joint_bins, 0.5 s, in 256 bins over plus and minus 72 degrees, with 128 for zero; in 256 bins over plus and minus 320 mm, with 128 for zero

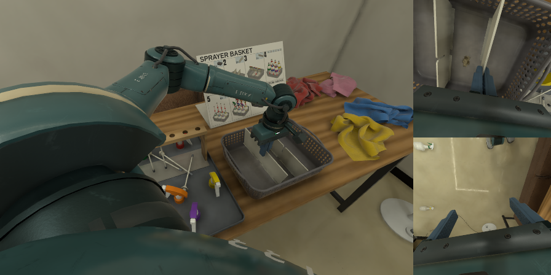R joints -18 124 23 120 -61 76 -142, 363 -314 1119, 0 0 -100, 0 100 0, 110. L joints 79 46 -97 86 -97 75 -64, 503 265 888, 0 0 -100, -96 26 1, 2. Torso joints 451. Base. Head 50 45. Camera 82 62 1381, 45 54 -71, 77 -64 0

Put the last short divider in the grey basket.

128 128 128 128 128 128 128 255 123 126 127 123 126 123 127 1 128 128 128 128 128 128
